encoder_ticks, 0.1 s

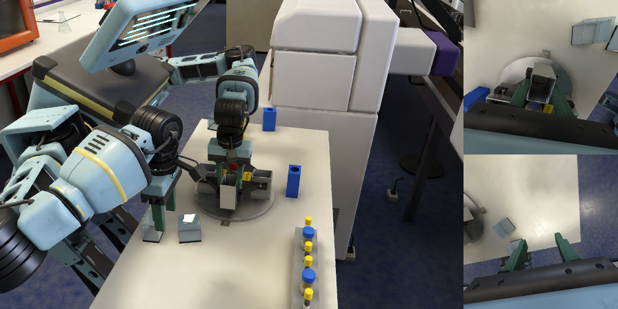R joints 130 76 -76 135 112 -106 63, 329 -319 196, -1 1 -100, -1 -100 -1, 55. L joints 130 6 -96 99 101 -84 2, 416 -50 112, 1 0 -100, -100 -1 -1, 43. Torso joints 398. Base. Camera 575 -911 727, -15 84 -52, 98 18 1
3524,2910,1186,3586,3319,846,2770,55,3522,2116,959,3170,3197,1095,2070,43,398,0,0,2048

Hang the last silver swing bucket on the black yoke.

3523,2910,1185,3586,3318,846,2770,55,3506,2115,942,3173,3179,1112,2073,33,399,0,0,2048
